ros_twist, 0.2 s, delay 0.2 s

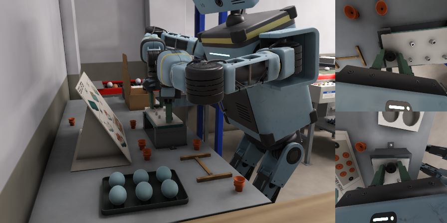R 369 -158 109, 0 1 -100, -98 -20 0, 36. L 371 45 109, 0 0 -100, -33 -94 0, 36. Base. Camera 643 988 404, -26 -93 -27, -96 28 -2

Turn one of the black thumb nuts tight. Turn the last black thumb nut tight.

right_twist: {linear: {x: 0.000, y: -0.001, z: 0.002}, angular: {x: 0.01, y: 0.01, z: 1.98}}
right_gripper: {position: 0.036}
left_twist: {linear: {x: 0.000, y: 0.000, z: 0.000}, angular: {x: 0.03, y: 0.03, z: 1.98}}
left_gripper: {position: 0.036}
cmd_vel: {linear: {x: 0.000, y: 0.000}, angular: {z: 0.00}}
